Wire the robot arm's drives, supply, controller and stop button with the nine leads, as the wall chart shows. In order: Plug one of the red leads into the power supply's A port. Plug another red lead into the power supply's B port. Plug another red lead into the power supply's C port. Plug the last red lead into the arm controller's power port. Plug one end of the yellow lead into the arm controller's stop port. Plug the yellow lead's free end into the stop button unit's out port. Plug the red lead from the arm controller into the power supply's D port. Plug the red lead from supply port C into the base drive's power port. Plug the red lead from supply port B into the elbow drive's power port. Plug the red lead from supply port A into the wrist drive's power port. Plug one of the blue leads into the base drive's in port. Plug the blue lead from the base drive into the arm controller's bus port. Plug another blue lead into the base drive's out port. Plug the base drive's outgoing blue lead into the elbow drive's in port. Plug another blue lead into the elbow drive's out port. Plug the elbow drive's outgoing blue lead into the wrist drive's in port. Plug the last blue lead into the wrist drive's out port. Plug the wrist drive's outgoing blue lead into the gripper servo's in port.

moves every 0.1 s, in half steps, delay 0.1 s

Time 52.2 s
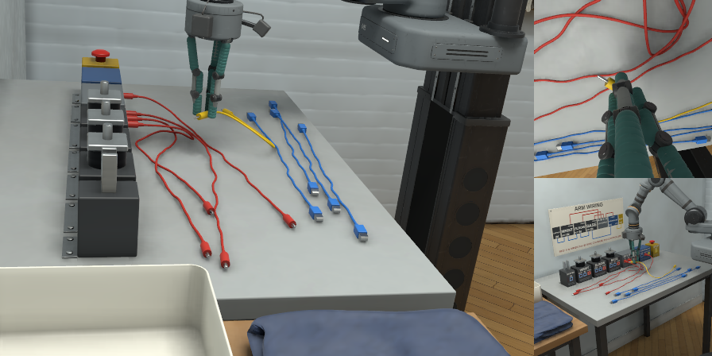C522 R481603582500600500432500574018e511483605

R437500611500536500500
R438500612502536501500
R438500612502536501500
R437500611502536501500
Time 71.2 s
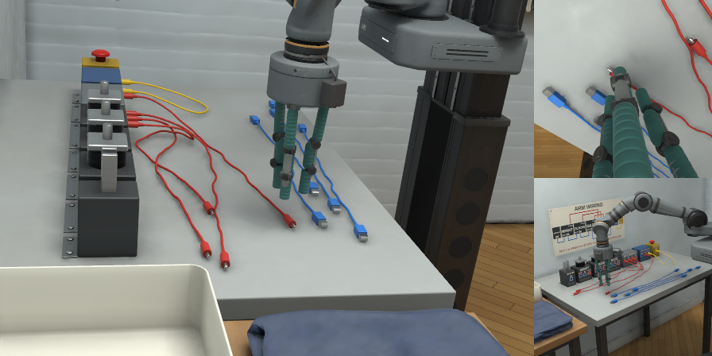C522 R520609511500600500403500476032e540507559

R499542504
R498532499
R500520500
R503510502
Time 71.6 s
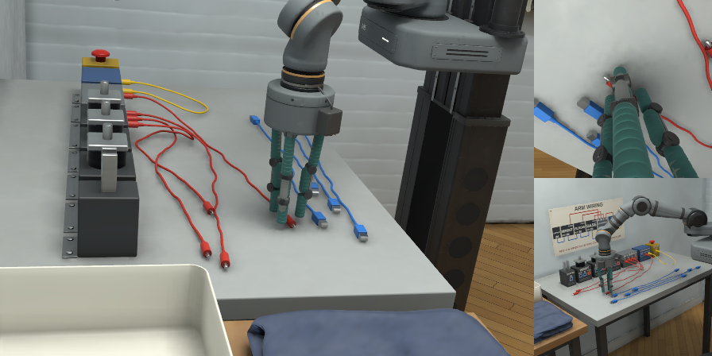C522 R520621514500600501403500474032e539513558

hold
hold
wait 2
R500500500500500500481
R502500501
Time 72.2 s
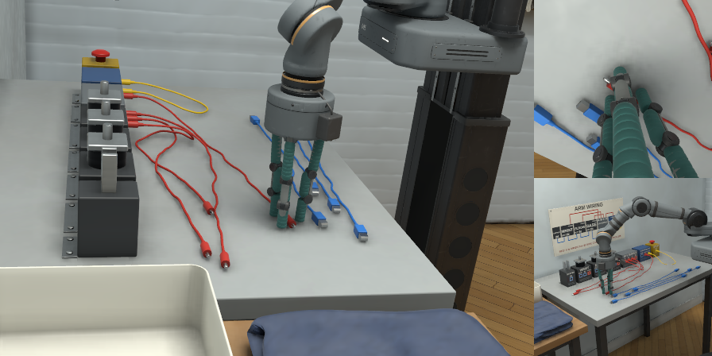C522 R521622514500600500403500474032e539513558

hold
hold
hold
hold
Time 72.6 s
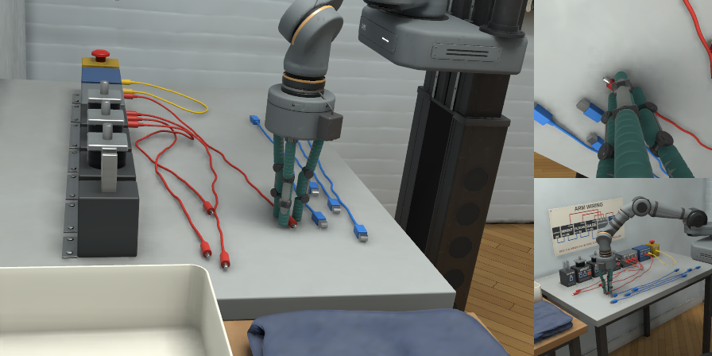C522 R521622514500600500403500474019e539513558

hold
hold
R499482502500502500500
R496460505500506500500
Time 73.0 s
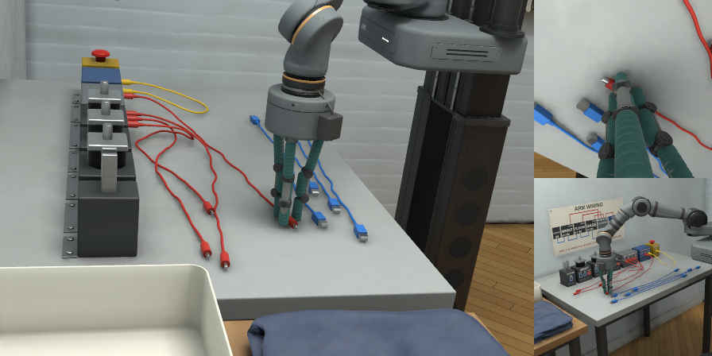C522 R521622514500600500403500475018e539513558

R491444515500516500500
R482436529500526500500
R465436551501536498500e486438537
R449442572501544498500e476440547
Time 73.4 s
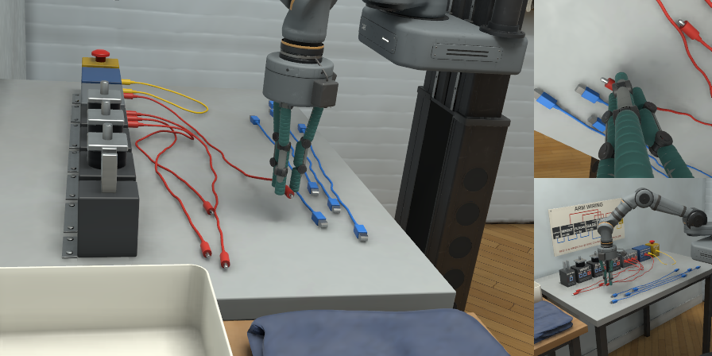C522 R518609519499600499401499489018e538503562

R438464589501548498500e464450556
R433486600503548500500
R427498603501548498500
R429500604501550498500
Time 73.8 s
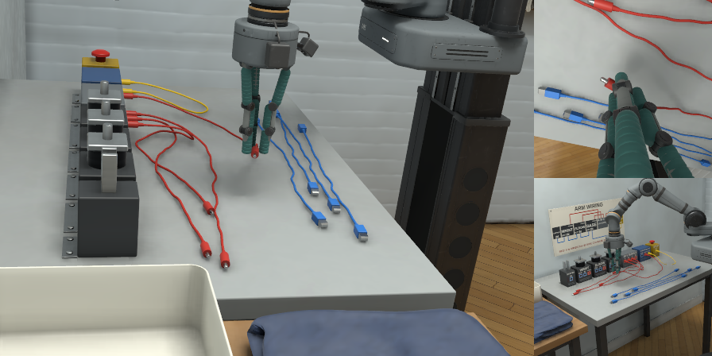C522 R504603538500600500403500526018e531491574

R431500601501550498500
R431500601502548501500
R430500603502548501500
R427500603502550501500
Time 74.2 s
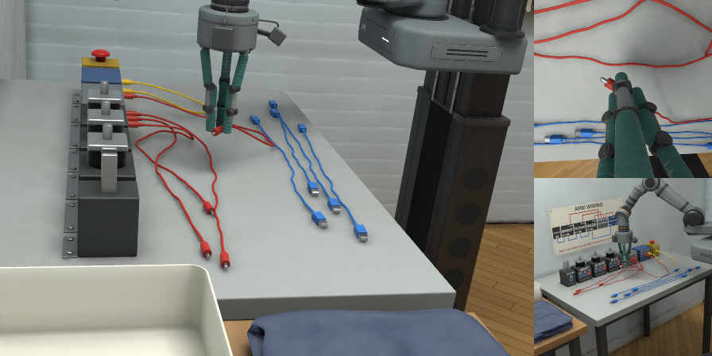C522 R488603561500600499420500560018e520487588

R429500602501550498500
R431500601501548498500
R430500603502548501500
R429500602502548501500
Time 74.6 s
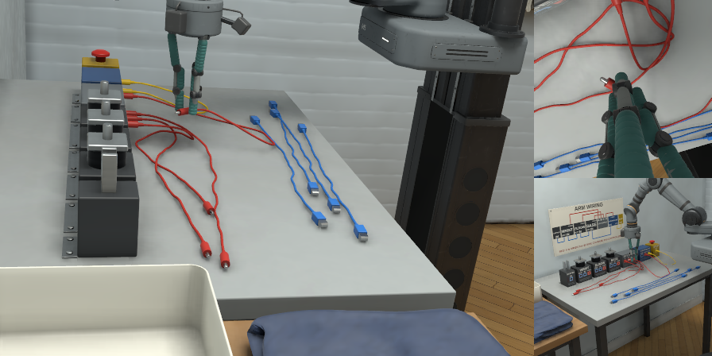C522 R473603584501600500448501586018e510486602

R430502600500548500500
R435508594500546500500
R442522571500540503500
R453536547502532501500
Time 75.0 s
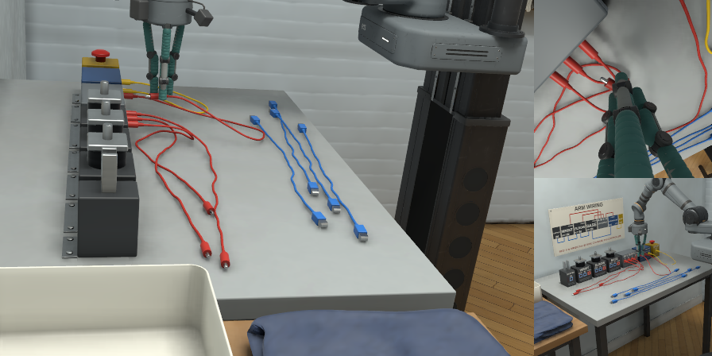C522 R459603603501600499478501598018e500489616

R467542520502520501500
R479542501500512503500
R491524495
hold
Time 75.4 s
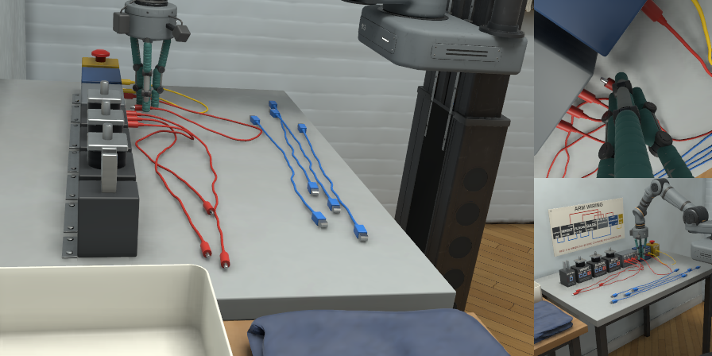C522 R451613609501600500497500600018e492497619

hold
R500500500
hold
R496500499500502500500
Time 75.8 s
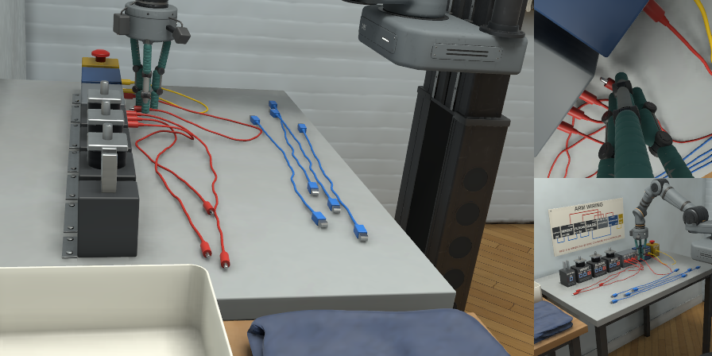C522 R451613609500600500496500600018e492498619

R492500497500504500500
R491500498500504500500
R490500497500504500500
R490500497
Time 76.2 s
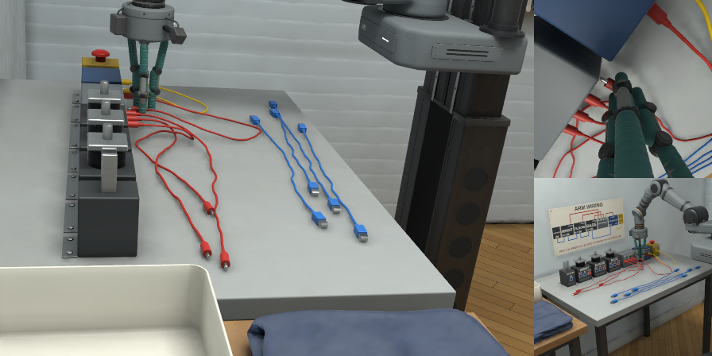C522 R449613608500600500499500600018e492499619

R490500497
R488500499
R488500499
R487500497
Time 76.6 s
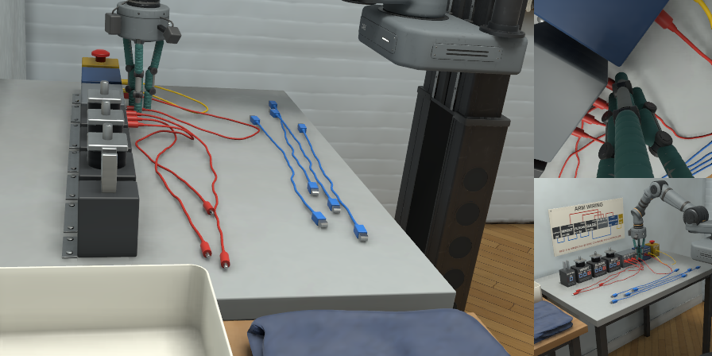C522 R447613608501600500500500600018e491500619

R486500499
R482500497
R480502497
R477502497
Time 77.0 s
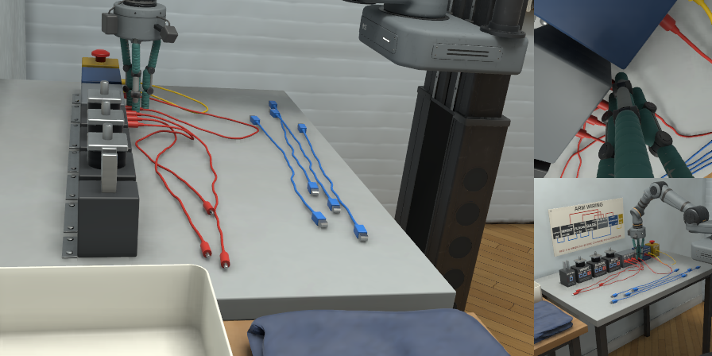C522 R447613608502600500500500600018e490502619

R474502495
R471502495
R472500496
R497502500500500503500
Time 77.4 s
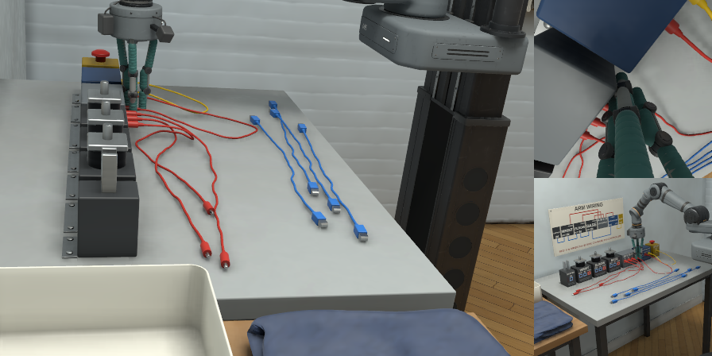C522 R445613607503600500500500600018e488504619

hold
R497500500499500502500
hold
hold
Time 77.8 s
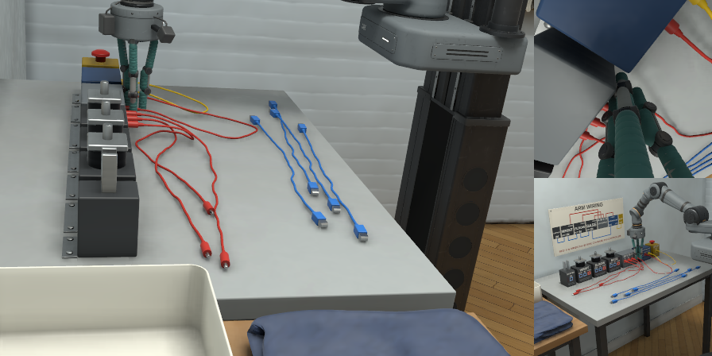C522 R445613607502600500500500600018e489503619

hold
R499500502500500503500
R502500501
R502500501500500503500
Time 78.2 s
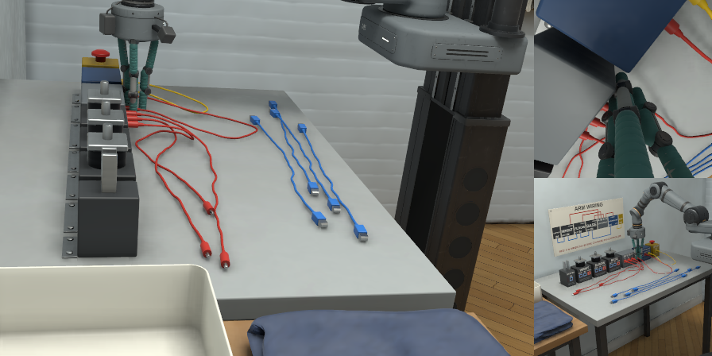C522 R445613607501600500500500600018e489502619

hold
hold
R502498501501500498510
R502496501501500498505
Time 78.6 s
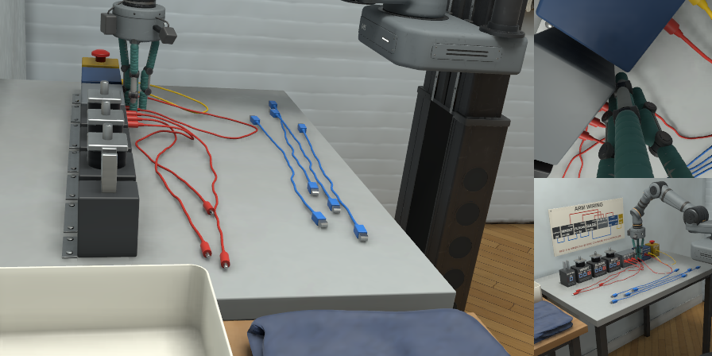C522 R445613607500600500499500600018e490502619

R506482502500500500500
R512466501
R525458504500498500500
R536460503500494500500
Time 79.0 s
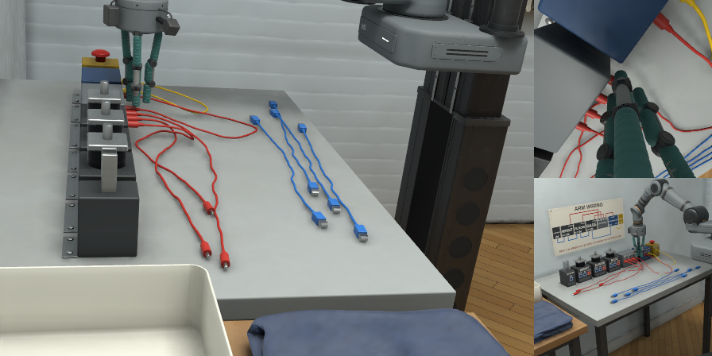C522 R447609608500600500500500600023e491498619

R537470488500484500500
R536482470501474498500
R535492446501464498500
R534496427501454498500
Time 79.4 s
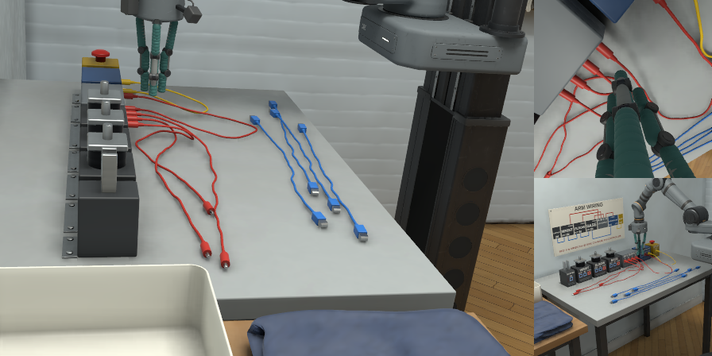C522 R455602604500600500484500599023e498490618

R537498410501446498500
R539500398500438500500
R542500391500434500500
R542500391500434500500
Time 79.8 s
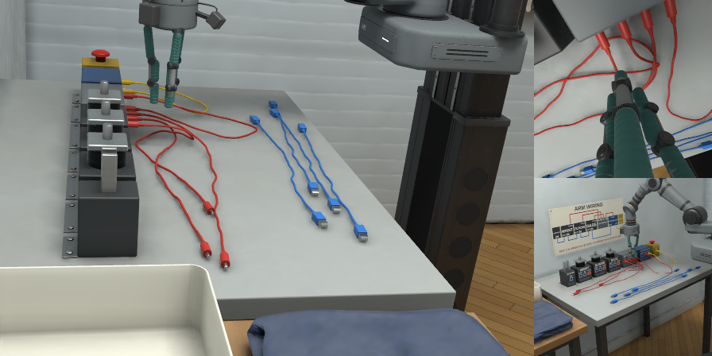C522 R464602583500600501444499583023e503490606

R542500391500436500500
R542500391498436499500
R541500392498436499500
R537500400500440500500
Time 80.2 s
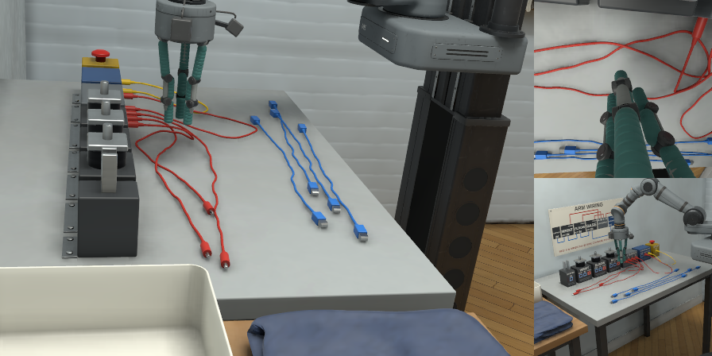C522 R473602559500600501411500545023e509494592

R533500412500448500500
R526500427500456500500
R521500443498464499500
R516500457497474500500
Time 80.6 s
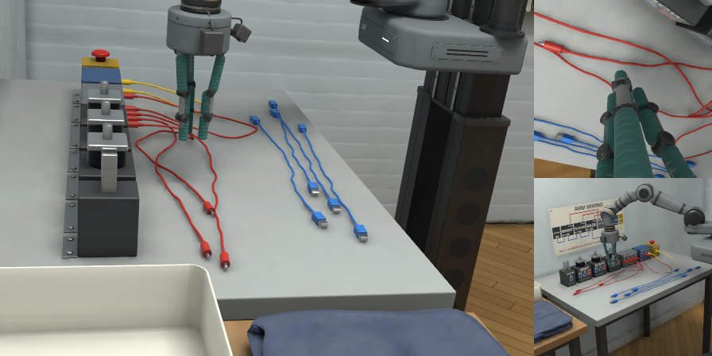C522 R480602541500600501400500508023e514500581

R507500475497486500500
hold
hold
hold
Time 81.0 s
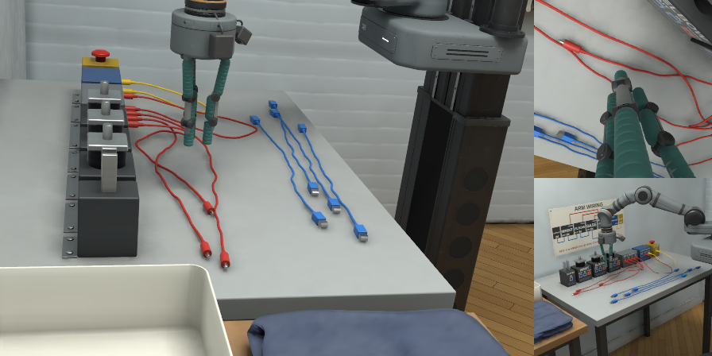C522 R482602536500600500400500499023e516503578

hold
B500507500
B500518500
B500531500
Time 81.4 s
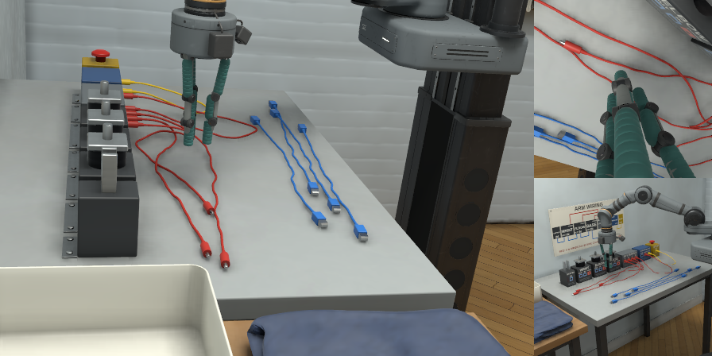C522 R482601536500600500400500499023e516503577

B500542500
B500550499
B500557499
B501562500
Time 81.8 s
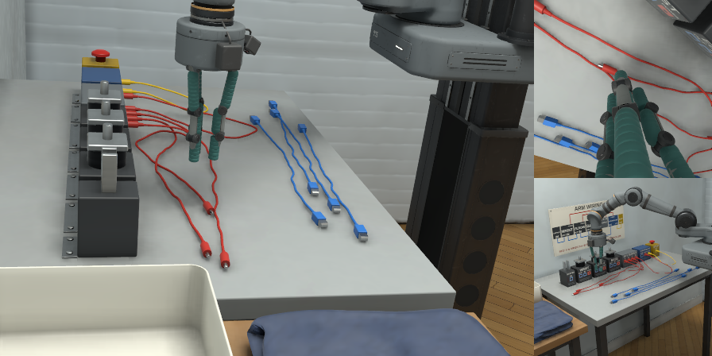C522 R486602516500600500400500500023e520503560

B501562500
B500561499
B500556499
B500549500
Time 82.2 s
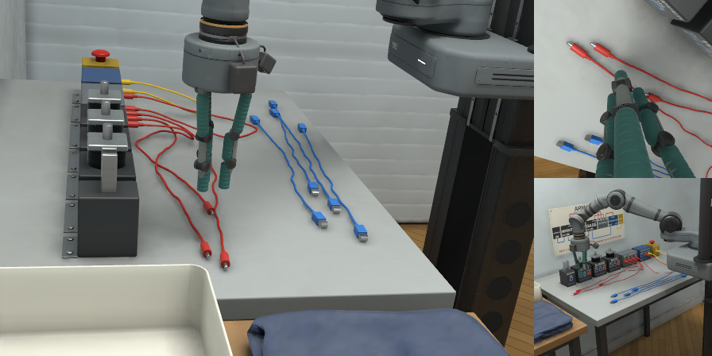C522 R491602492500600500400500500023e525503533

B500540500
B500529500
R499498504500500500500 B500517500
R499498504
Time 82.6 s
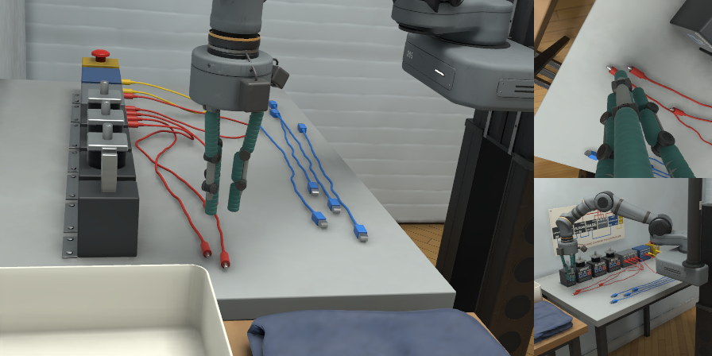C522 R495602473500600501400500500023e529503515

hold
hold
hold
hold
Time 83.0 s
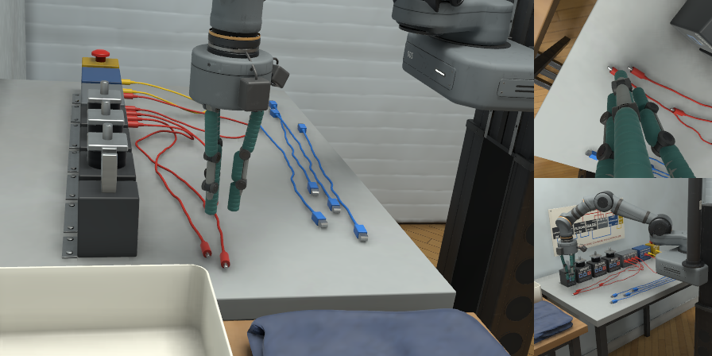C522 R495602473500600500400500500023e530503514

hold
hold
R505520494500496500510
R511542486500494500500
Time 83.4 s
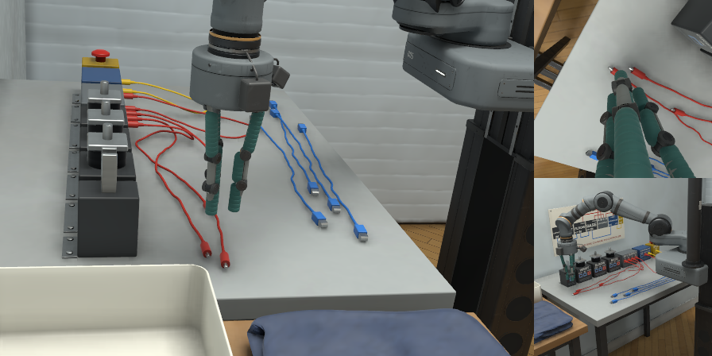C522 R495602473500600500400500500023e530503514

R515558481500492500500
R511562483499492502500
R507556491499494502500
R502548497
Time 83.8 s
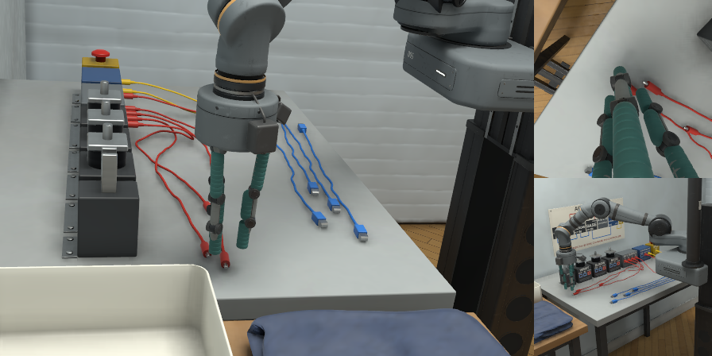C522 R498615469500600501400500493033e530510510

R498536499
R499526502
R497514510
R498506522
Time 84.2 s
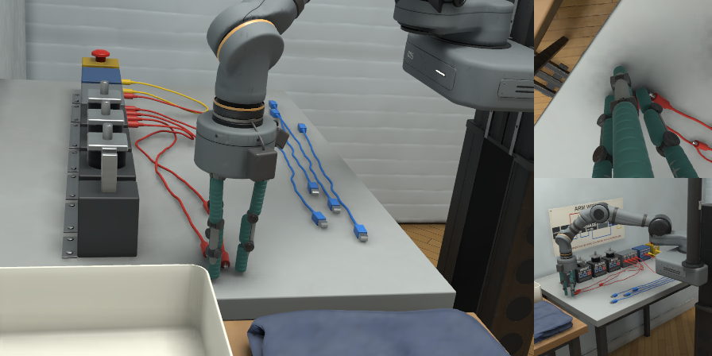C522 R498622469500600501400500493033e529516508

R498500526
R498500526
R496500525
R497500523
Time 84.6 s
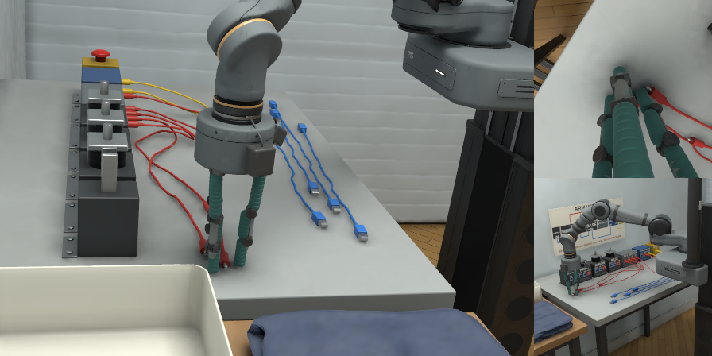C522 R498623475499600500400499493033e528513511

R501500516501506498500
R504500505500510500500
R503500500500508500500
hold
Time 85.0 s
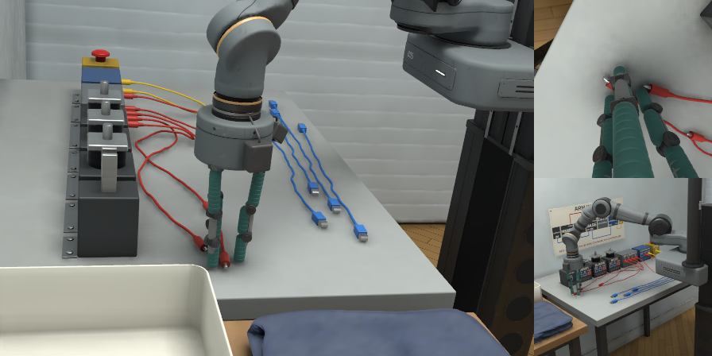C522 R498623478500600500400500498033e527511513

hold
hold
hold
hold
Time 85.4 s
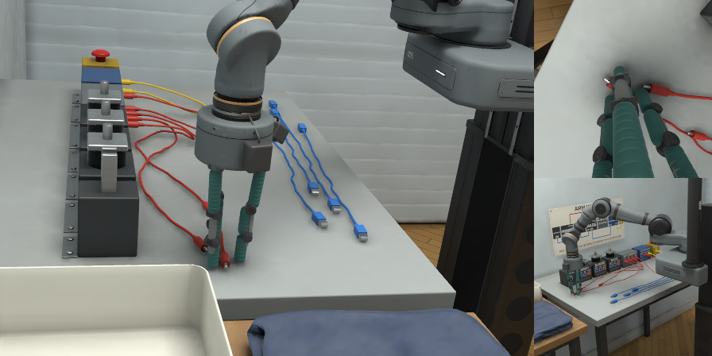C522 R498623478500600500400500498033e527511512

R500500500500500500480
hold
hold
hold
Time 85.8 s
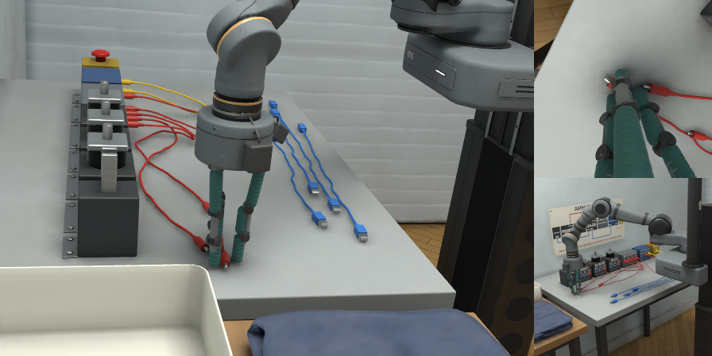C522 R498623478500600500400500498021e527511512

hold
hold
hold
hold
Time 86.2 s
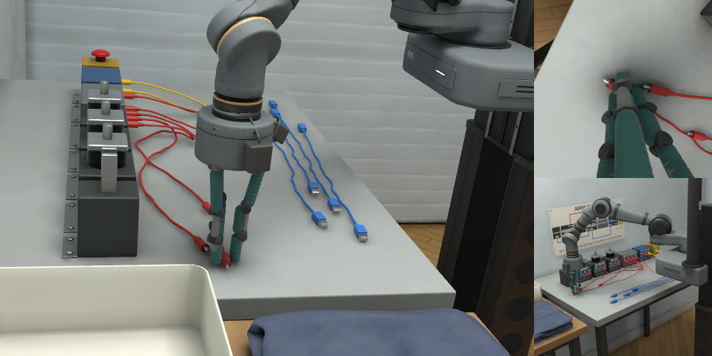C522 R498623478500600500400500498018e527511512

R499480502
R499460504500504500500
R495446516500514500500
R490438533500526500500
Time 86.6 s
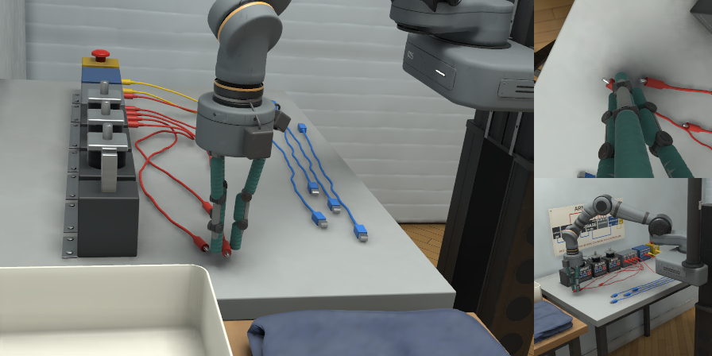C522 R498618478500600500400500500018e528507514

R479436557501536498500
R470442581501542498500
R463464600500544497500
R458484612501546498500
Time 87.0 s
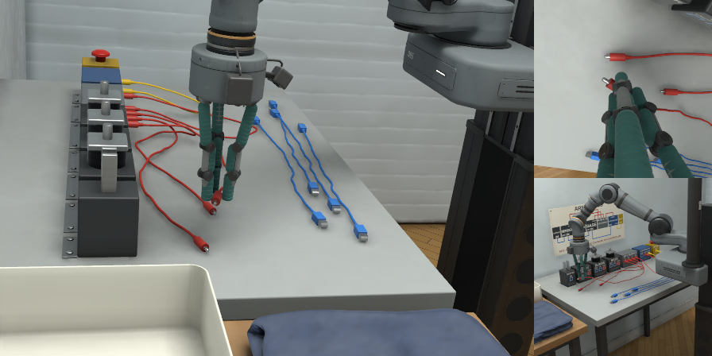C522 R492604492499600499404499529018e527495523

R457496614501548498500
R458500612501548498500
R457500614501548498500
R456500615500546500500
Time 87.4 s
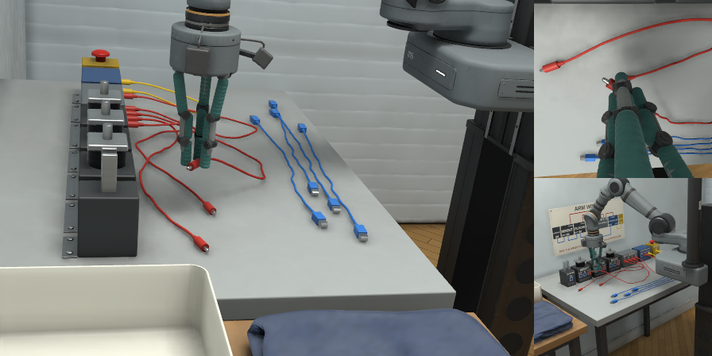C522 R483603518500600500421500562018e520489539

R456500615502546501500
R458500616503546500500
R459500615503546500500
R457502614500548500500
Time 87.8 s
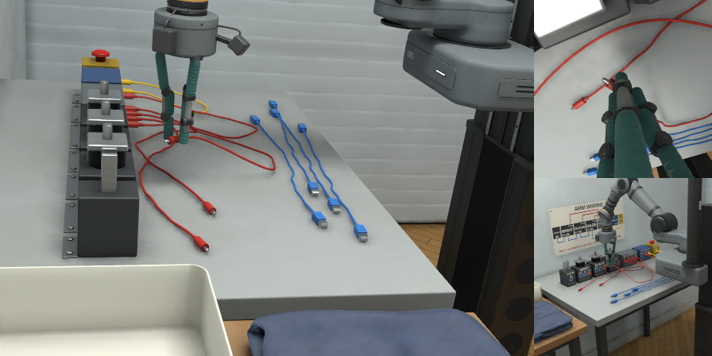C522 R473603543500600500448500585018e514487555

R457502614500546500500
R458506607502544501500
R462522582502540501500
R467538553502532501500
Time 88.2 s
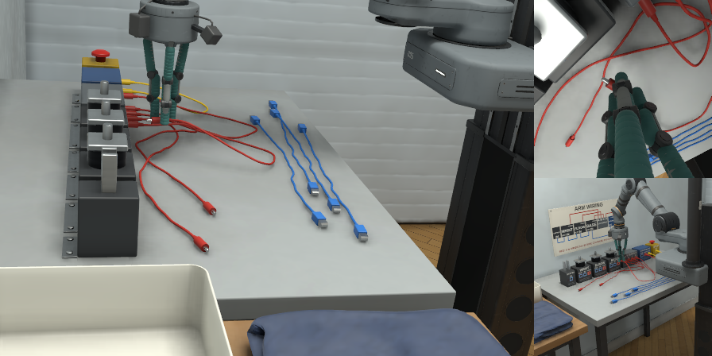C522 R464604567501600500481500598018e507489571

R472544524502520501500
R482540504500510503500
R491524498
hold
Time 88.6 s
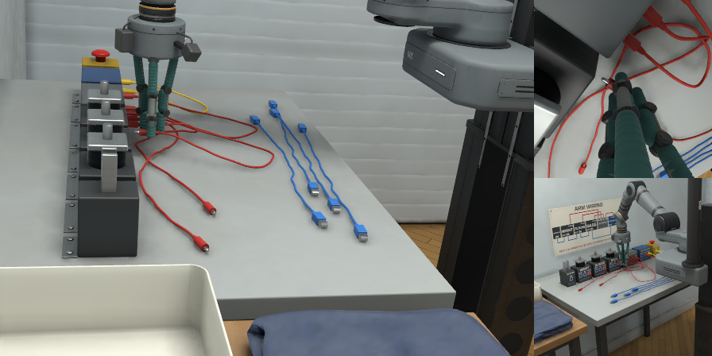C522 R459613572500600500494500600018e501497575

R501500498500500500500
hold
hold
hold
